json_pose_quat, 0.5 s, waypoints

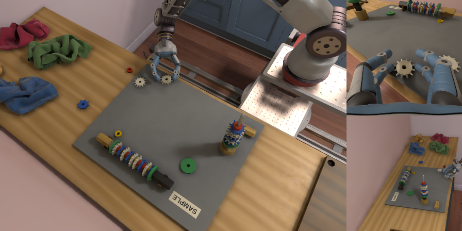R 596 -458 39, 74 51 -45, 57 -82 0, 50, tips 18 -33 147, 18 33 147, -18 33 147, -18 -33 147. Base. Camera 1074 -55 853, -37 -30 -88, -57 82 -4
{"arm": {"position": [0.596, -0.458, 0.039], "rotation": [0.157, -0.812, -0.254, -0.502], "gripper": 0.050, "thumb": [0.018, -0.033, 0.147], "index": [0.018, 0.033, 0.147], "middle": [-0.018, 0.033, 0.147], "ring": [-0.018, -0.033, 0.147]}, "base": [0.000, 0.000, 0.000]}

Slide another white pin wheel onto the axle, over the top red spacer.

{"arm": {"position": [0.595, -0.459, 0.038], "rotation": [0.159, -0.804, -0.252, -0.514], "gripper": 0.031, "thumb": [0.018, -0.022, 0.147], "index": [0.018, 0.022, 0.147], "middle": [-0.018, 0.022, 0.147], "ring": [-0.018, -0.022, 0.147]}}
